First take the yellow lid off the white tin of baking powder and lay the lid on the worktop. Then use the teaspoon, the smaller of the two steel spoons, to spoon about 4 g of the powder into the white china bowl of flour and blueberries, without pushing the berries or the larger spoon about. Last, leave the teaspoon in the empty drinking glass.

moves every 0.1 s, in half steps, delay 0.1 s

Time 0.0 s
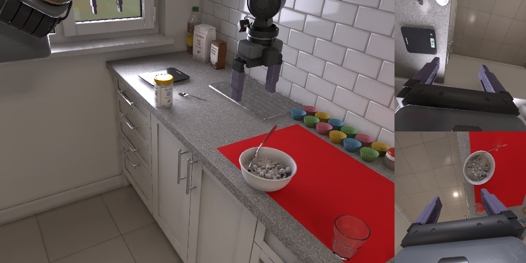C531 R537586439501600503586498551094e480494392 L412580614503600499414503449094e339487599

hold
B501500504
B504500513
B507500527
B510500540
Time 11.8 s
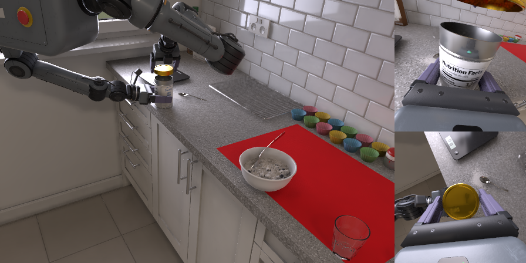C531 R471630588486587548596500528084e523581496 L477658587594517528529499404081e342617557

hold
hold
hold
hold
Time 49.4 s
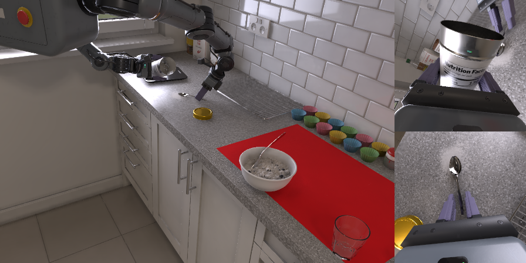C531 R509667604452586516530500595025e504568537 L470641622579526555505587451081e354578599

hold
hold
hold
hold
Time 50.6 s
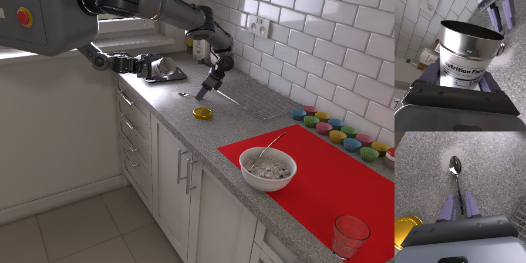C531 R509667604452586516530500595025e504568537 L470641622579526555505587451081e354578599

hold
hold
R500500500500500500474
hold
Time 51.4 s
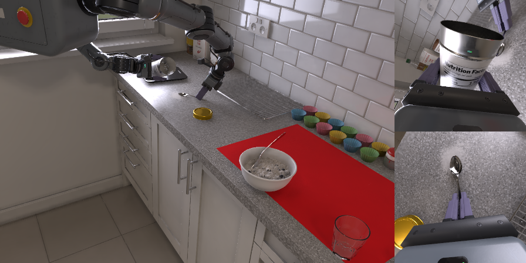C531 R509667604452587516530500595007e504568536 L470641622579526555505587451081e354578599

hold
hold
hold
hold
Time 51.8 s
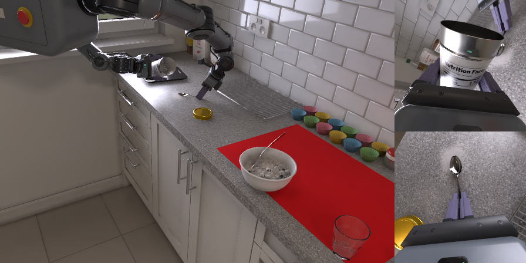C531 R509667604452586516530500595007e504568536 L470641622579526555505587451081e354578599

hold
hold
hold
hold
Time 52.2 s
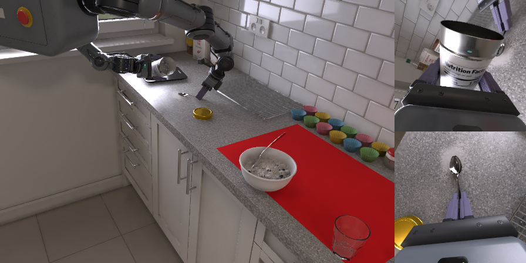C531 R509667604452586516530500595007e504568536 L470641622579526555505587451081e354578599

hold
hold
hold
hold
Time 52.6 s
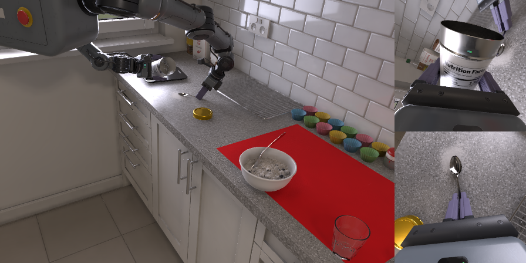C531 R509667604452586516530500595007e504568536 L470641622579526555505587451081e354578599

hold
hold
hold
R500482500e521484491
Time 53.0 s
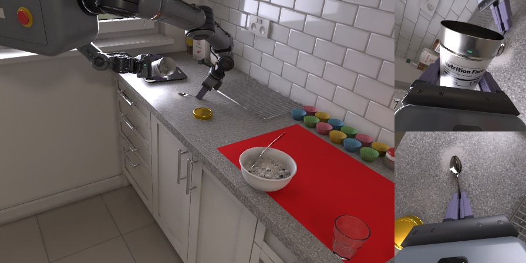C531 R509667604452586516530500595007e504568536 L470641622579526555505587451081e354578599

R500462500e543464478
R505444498500504500500e560450464
R506434494500508500500e564444455
R507422486500514500500e568440439
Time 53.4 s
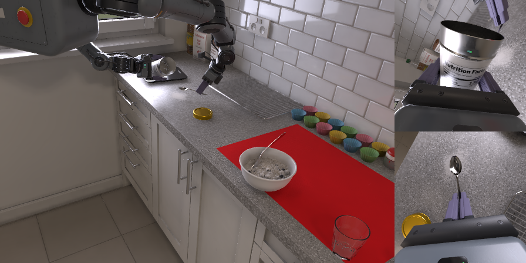C531 R510658604453587516532500595007e512561532 L470641622579526555505587451081e354578599

R508412480498520499500
R507408474498524499500
R502410471497526501500
R490418463497528501500
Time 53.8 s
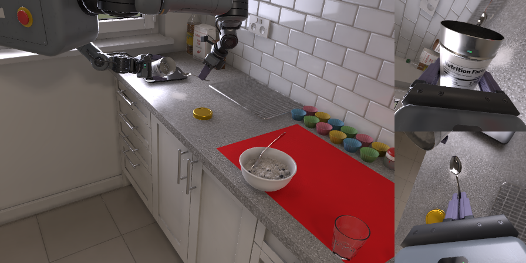C531 R511639599457587523548500588007e527549516 L470641622579526555505587451081e354578599

R479428455498530499500
R466446448498532499500
R455462444498534499500
R446474440498534499500
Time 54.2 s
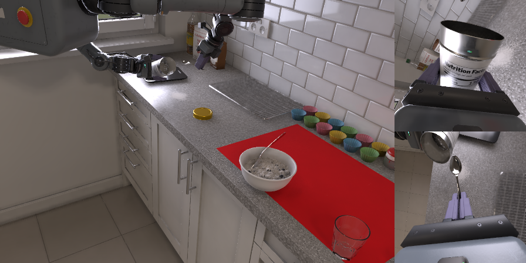C531 R506624588465588532568500574007e535544497 L470641622579526555505587451081e354578599

R441482440498532499500
R442494456500528500500
R447506476502522501500
R458518503502514501500
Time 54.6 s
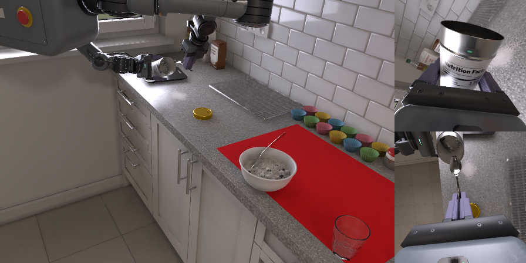C531 R494622577474589539583500556007e537544483 L470641622579526555505587451081e354578599

R468526522501506503500
R474530532503502504500
R478528534505500503500
R482526529
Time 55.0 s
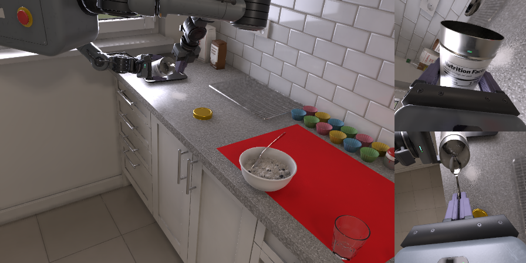C531 R487627582475588541586500552007e537547488 L470641622579526555505587451081e354578599

R488520523502500501500
R493512514
hold
hold
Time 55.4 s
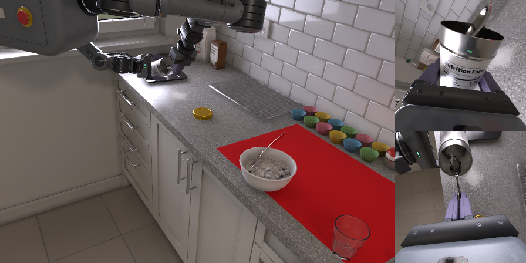C531 R484631586474587542585500552007e535550493 L470641622579526555505587451081e354578599

hold
hold
hold
hold
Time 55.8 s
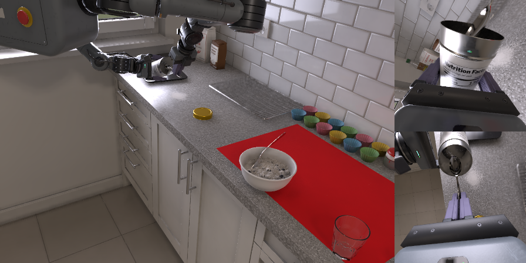C531 R484631586474587542585500552007e535550493 L470641622579526555505587451081e354578599

hold
hold
R497500505495500497500
R494500511487500495500
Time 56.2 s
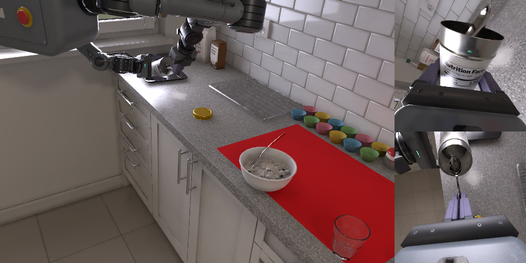C531 R484631586474587542585500552007e535550493 L470641622579526555505587451081e354578599

R492498516477502492500
R491498518472502490500
R487498520471502487500
R488500519473502488500
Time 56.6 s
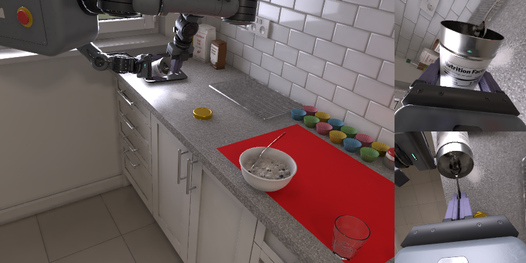C531 R482631589480595526586504551007e532549506 L470641622579526555505587451081e354578599

R489502521480500492500
R489506521487500495500
R487510520
R487512520
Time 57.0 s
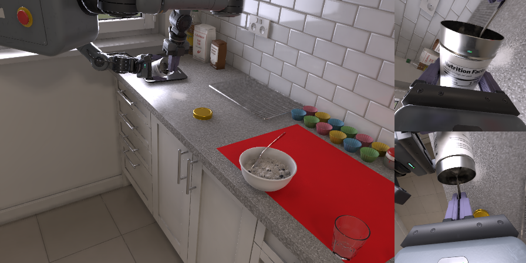C531 R479632594486598513587506550007e524547522 L470641622579526555505587451081e354578599

R488512523
R489512521
R493508514507500504500
R497506505514500507500
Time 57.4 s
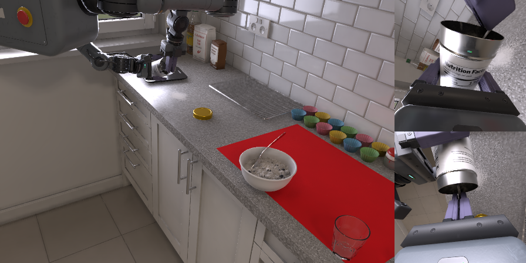C531 R476634598485598513587506550007e520548527 L470641622579526555505587451080e354578599

R499504502521500511500
R500502500526500516500
R504496493526498511500
R510488485522498505500
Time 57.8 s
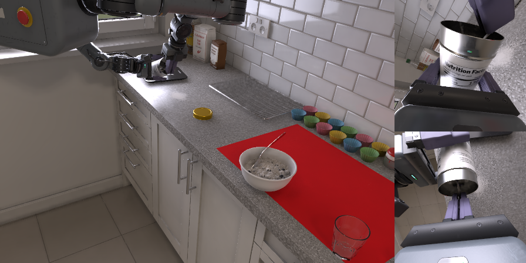C531 R477635598477593529586506551007e526551517 L470641622579526555505587451080e354578599

R513484480518500500500
R517486473514500499500
R520490466511500501500
R522492462507500504500
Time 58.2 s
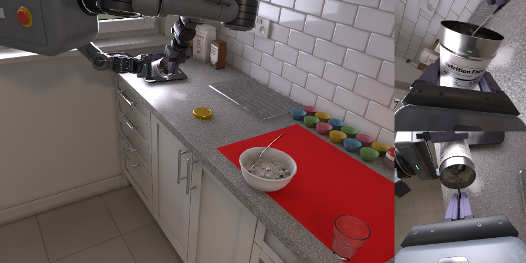C531 R480632593477588540586499552007e532552504 L470641622579526555505587451080e354578599

R520492466505500503500
R518494471504500502500
R510496485
hold
